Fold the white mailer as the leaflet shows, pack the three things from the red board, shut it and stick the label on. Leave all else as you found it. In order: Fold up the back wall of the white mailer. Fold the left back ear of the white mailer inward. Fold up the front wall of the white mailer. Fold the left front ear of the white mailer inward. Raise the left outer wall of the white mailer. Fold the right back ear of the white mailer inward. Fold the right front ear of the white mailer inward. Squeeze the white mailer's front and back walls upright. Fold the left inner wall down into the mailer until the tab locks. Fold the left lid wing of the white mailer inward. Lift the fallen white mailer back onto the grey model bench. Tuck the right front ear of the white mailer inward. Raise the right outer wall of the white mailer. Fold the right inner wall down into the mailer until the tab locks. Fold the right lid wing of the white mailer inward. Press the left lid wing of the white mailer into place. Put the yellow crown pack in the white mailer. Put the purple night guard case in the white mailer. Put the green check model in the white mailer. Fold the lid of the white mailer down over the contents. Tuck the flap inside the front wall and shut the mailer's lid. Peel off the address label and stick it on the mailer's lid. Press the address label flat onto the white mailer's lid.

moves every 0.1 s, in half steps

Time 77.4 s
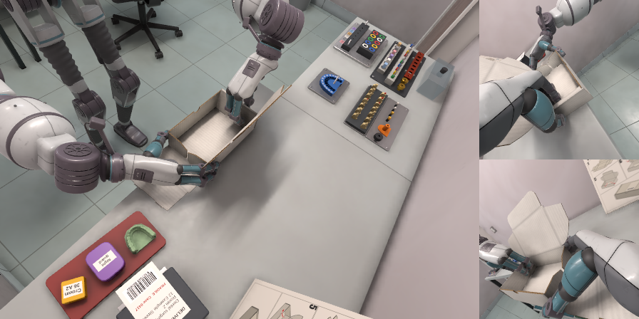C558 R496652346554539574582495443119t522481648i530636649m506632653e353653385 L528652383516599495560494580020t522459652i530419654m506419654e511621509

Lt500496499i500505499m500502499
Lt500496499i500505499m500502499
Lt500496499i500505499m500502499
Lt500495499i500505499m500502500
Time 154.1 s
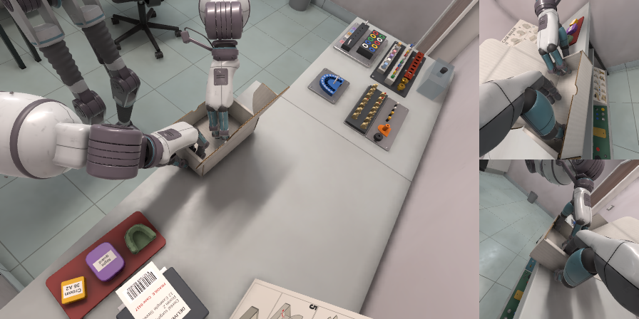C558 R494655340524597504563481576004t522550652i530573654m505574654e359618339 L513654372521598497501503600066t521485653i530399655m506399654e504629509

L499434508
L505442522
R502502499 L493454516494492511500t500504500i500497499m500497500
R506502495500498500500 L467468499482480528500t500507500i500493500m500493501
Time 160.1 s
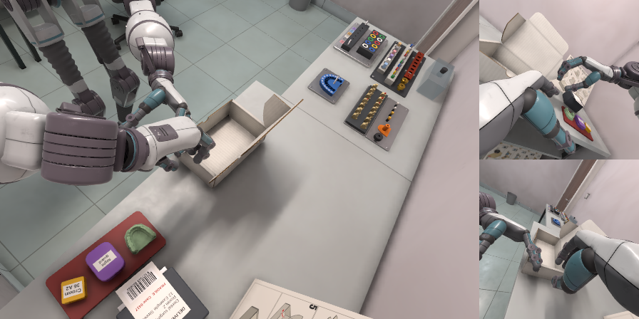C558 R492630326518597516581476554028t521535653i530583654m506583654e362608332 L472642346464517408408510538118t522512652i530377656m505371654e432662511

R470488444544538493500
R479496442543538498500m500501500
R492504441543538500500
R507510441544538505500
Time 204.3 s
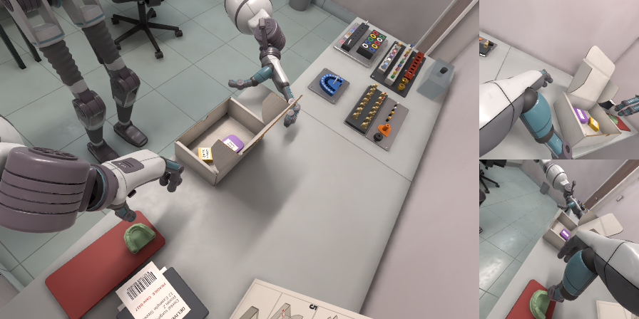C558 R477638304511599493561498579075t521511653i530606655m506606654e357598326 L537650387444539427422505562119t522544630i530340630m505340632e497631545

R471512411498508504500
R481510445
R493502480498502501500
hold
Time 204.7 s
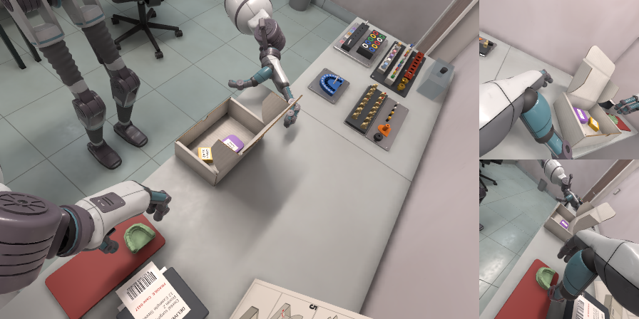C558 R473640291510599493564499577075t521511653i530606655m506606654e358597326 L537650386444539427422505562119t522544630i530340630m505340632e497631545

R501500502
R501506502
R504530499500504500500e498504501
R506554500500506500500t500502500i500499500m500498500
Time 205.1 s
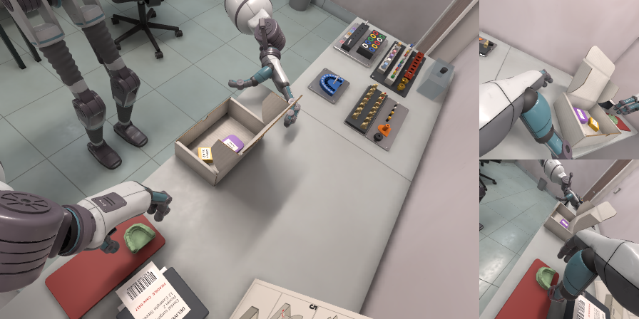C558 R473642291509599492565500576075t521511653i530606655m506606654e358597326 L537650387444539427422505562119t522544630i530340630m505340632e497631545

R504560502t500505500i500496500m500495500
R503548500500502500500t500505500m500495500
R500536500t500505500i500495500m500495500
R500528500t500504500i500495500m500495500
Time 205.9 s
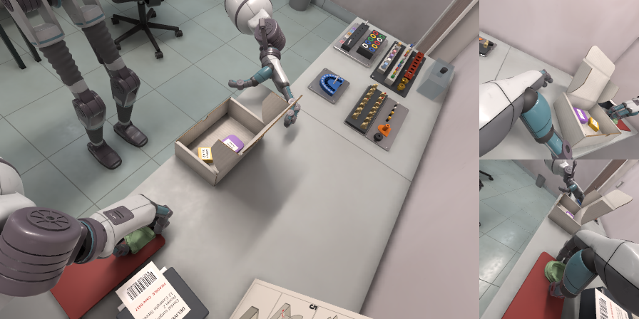C558 R474655291509599492567500575055t522519653i529595655m506595655e359601328 L537650387444539427422505562119t522544630i530340630m505340632e497632545

Rt500499500i500495500m500501500
Ri500494500m500501500
Rt500502500i500498500m500498500
Rt500507499i500496499m500496499
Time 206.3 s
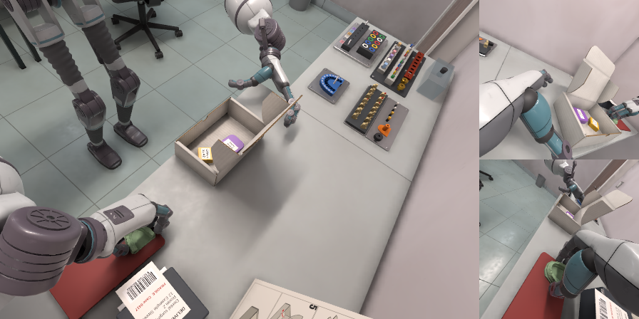C558 R474655291509599492567500575054t522518653i529591655m506595655e359601328 L537650387444539427422505562119t522544630i530340630m505340632e497632545

hold
Rt500507499i500495499m500496499
Rt500507499
Rt500508499i500494499
Rt500509499m500496499
Rt500510499i500493499m500495499
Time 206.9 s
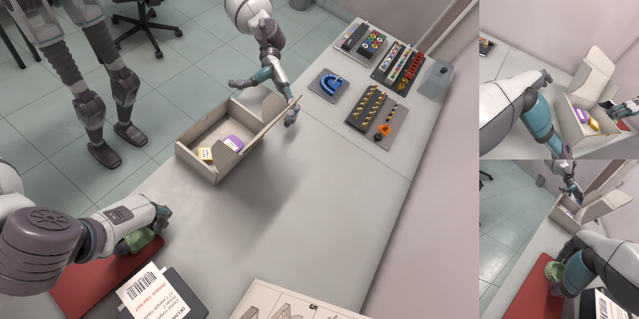C558 R474655291509599492567500575051t522521653i529590654m506593654e359601328 L537650387444539427422505562119t522544630i530340630m505340632e497632545

R500498500t500511499
R500496500t500513499i500492499
R500494500
R500492500t500515498i500491498m500493499
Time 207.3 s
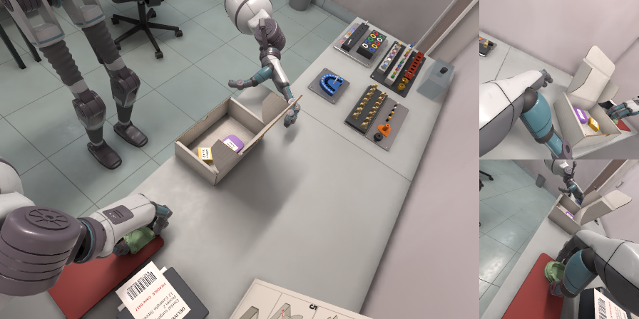C558 R474654291509599492567500575050t522521653i530590655m506593655e359601328 L537650387444539427422505562119t522544630i530340630m505340632e497632545

R500482500
R500470500
R495452504
R491442508
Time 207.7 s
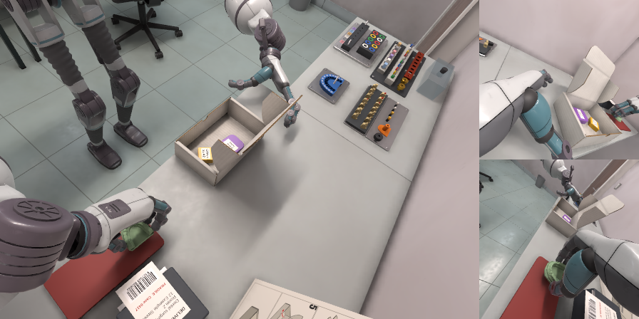C558 R473646292509599492567500575050t522521653i530589654m505593655e358599327 L537650387444539427422505562119t522544630i530340630m505340632e497632545

R486438512
R486446512500500500500
R491468508
hold
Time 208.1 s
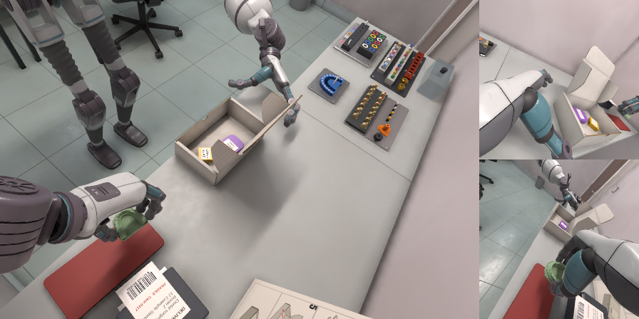C558 R471637294509599492567500574050t522521653i530589654m505593655e354596325 L537650387444539427422505562119t522544630i530340630m505340632e497632545

R500500500
hold
hold
hold
R519496547499498498500e496504501
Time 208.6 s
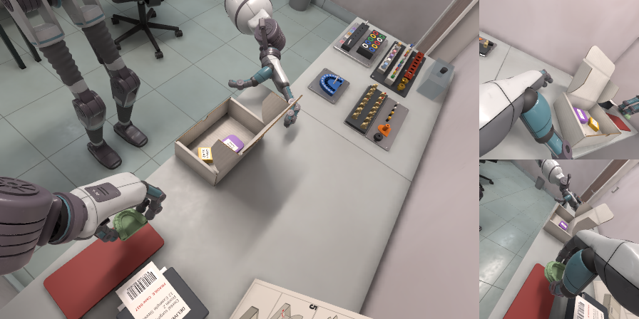C558 R471637294509599492567500574050t522521653i530589654m505593655e354596325 L537650387444539427422505562119t522544630i530340630m505340632e497632545

R540494595500496497500e498512507
R552492619500496497500
R554490617499496496500
R558494616
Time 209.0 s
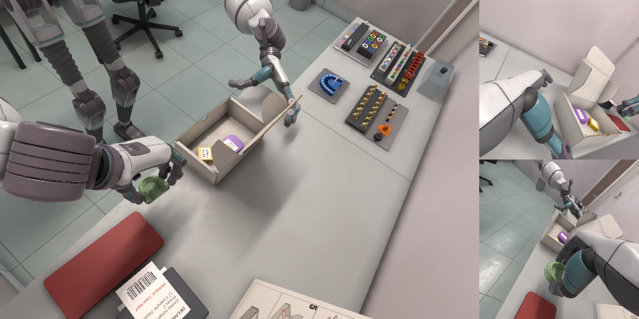C558 R481635315511599491565499576050t522521653i530589654m505593655e355599327 L537650387444539427422505562119t522544630i530340630m505340632e497631545

R559496615
R565496613500500500500
R570500612501500502500
R574502610501502502500
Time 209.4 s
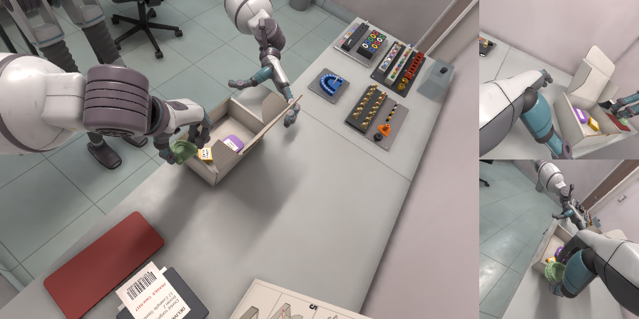C558 R494635340511599491565500576050t522521653i530589654m505593655e366605330 L537650386444539427422505562119t522544630i530340630m505340632e497631545

R574502608501504502500e572522520
R574506608501504502500e576520524
R570512600503504500500
R546534566
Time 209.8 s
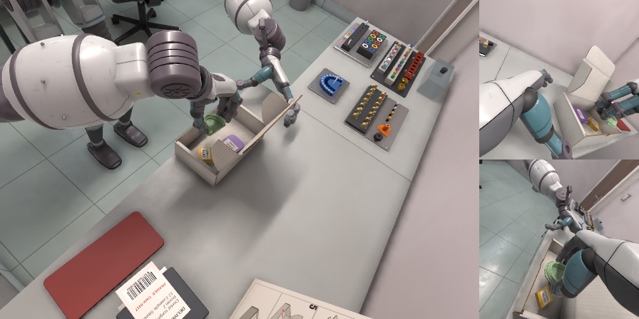C558 R510636362509599492567501574050t522521653i530589654m505593655e383610336 L537650387444539427422505562119t522544630i530340630m505340632e497631545

R515558524
R499570498
R496568495
R497558497
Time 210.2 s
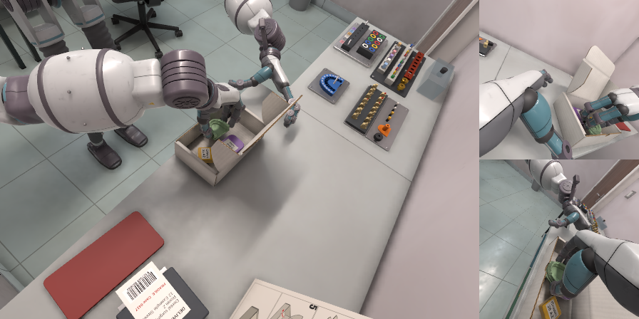C558 R512650365509599492567500574050t522521653i530589654m505593655e383615340 L537650386444539427422505562119t522544630i530340630m505340632e497632545

R502544499
R509522495
R515510490t500512498i500494499m501495498
R512502490t500504500i500498500m500498500
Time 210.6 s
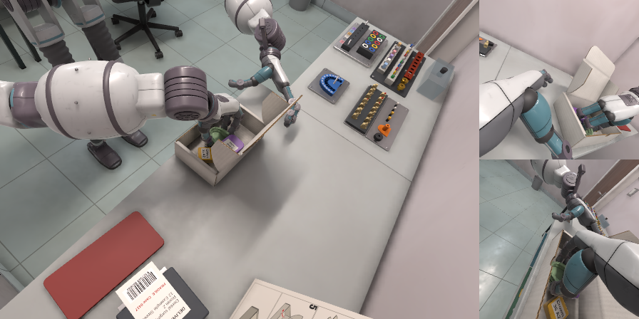C558 R513656364509599492567500574050t522521653i530589654m506593655e383617341 L537650387444539427422505562119t522544630i530340630m505340632e497631545

Rt500499500i500501500m500501500
hold
Ri500501500m500501500
Rt500499500i500501500m500501500
Rt500497500i500503500m500503500
Rt500496500i500503500m500504500
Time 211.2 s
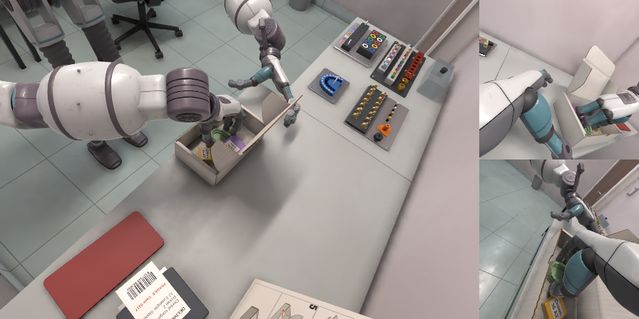C558 R514656363509599492567500574055t522518653i530592655m506595655e384617341 L537650387444539427422505562119t522544630i530340630m505340632e497632545

Rt500498500i500503500
Rt500501500i500503500m500501500
R500494500
R500466500t500502500i500502500
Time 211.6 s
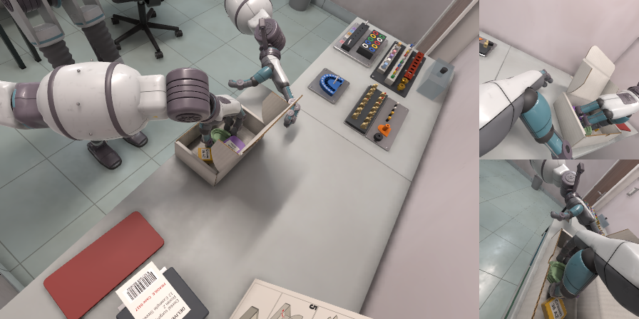C558 R514656363509599492567500574060t522517653i530596655m506598655e384617341 L537650387444539427422505562119t522544630i530340630m505340632e497632545

R500434500
R500416500
R500422500m500499499
R500450500
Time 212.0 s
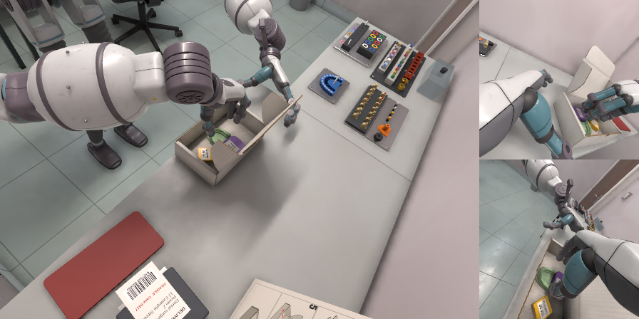C558 R514640363510599492567500574059t522518653i530597655m506598655e386612338 L537650387444539427422505562119t522544630i530340630m505340632e497632545

hold
hold
hold
R511442480502496499500t500499500i500502500m500502500 L488506486494500502500t500498501i500502502m500502502
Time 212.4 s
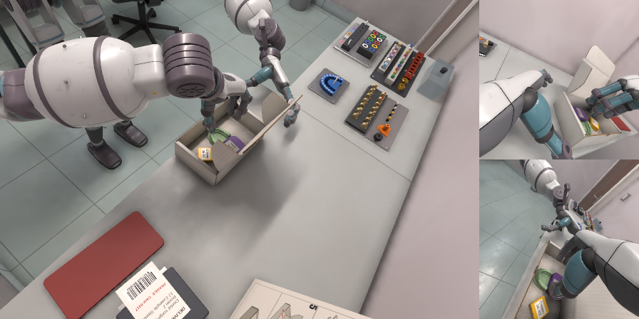C558 R514638363509599492567500574059t522518653i530597655m506597654e386611338 L537650387444539427422505562119t522544630i530340630m505340632e497632545

R523388462505490496500t500495500i500506500m500506500 L478514474488500508500t500495504i500505505m500505505
R534362450505490496500t500492500i500509500m500509500 L471516467488502510500t500495504
R538376452506492500500t500490500i500510500m500510500 L471518467488502510500t500495505i500504504m500505505
R544384449504494502500t500489500i500510500m500511500 L471518467488502510500t500496505i500504504m500505504
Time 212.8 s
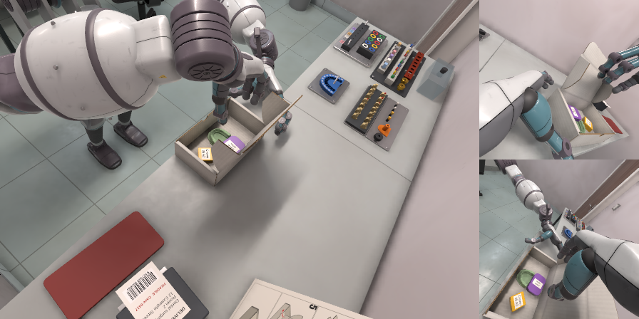C558 R520613354511599496562496578075t522511653i530606655m506606654e397599334 L532652380441530425422505563119t521539635i530345635m506345637e491638538

R548394451504496502500t500489500i500511500m500511500 L474516470488500510500t500495505i500506505m500505504
R552410450503498503500t500491500i500509500m500509500 L484508482492500507500t500493506i500508507m500507506
R558428448503500503500t500494500 L493504492t500490506i500509507m500509507
R561454445501504504500e567432508 Lt500492505i500510508m500510508
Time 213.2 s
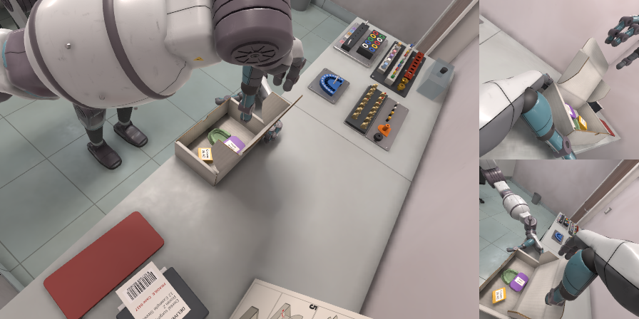C558 R531594344510600499560495579099t521498653i530618655m505618654e413585334 L528654376440522424422505563119t521531642i530354643m506354644e485643533

R561480445501506507500 Lt500504498i500500499m500511507
R555508450501506507500 Lt500509494i500498498m500511507
R547530457501506504500 Lm500511506
R534554468500504503500 Lt500498501i500505503m500499499
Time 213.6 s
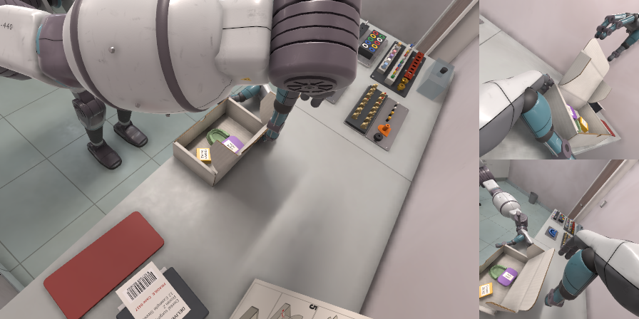C558 R541592334505600501563496577100t521497653i530618655m505618654e425575338 L528654376440522423422505563119t522536639i530354643m506365652e485643533

R516566481498502504500 Lt500488507i499511506m500500498
R492578499 Lt500481509i499516507m500503498
R471570515498500501500 Lt500481507i500515505m500507501
R449534533497500500500 Lt500483505i500512504m500507502
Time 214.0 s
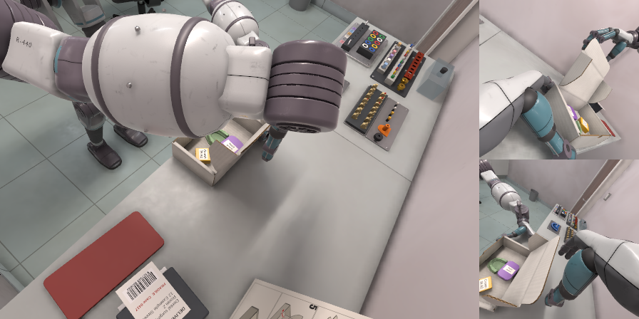C558 R542608333502600501564498577100t521497653i530618655m505618654e424581339 L528654376440522424422505563119t522522646i529366649m506369651e485643533

R438490548497500497500e427540470 Li500511504m500507502
R427470560496502495500 Lt500485504i500511505m500507503
R420476566497502497500 Lt500488503i500514505m500509502
R417490569497502497500 Li500517505
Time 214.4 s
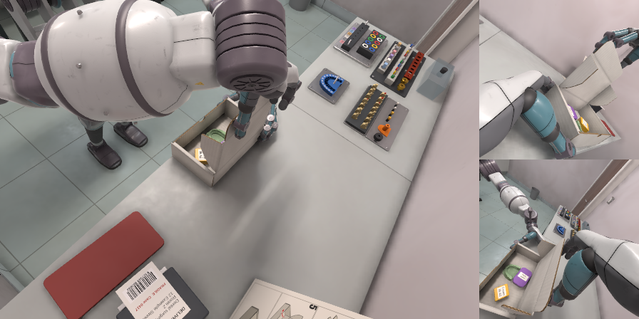C558 R529605342504600498565499576100t521497653i530618655m505618654e407590333 L528654376440522424422505563119t522518648i530363649m506368653e485643533

R418502568500504497500 Lt500490502
R420518566
R421528565506502500500
R426546564507504502500
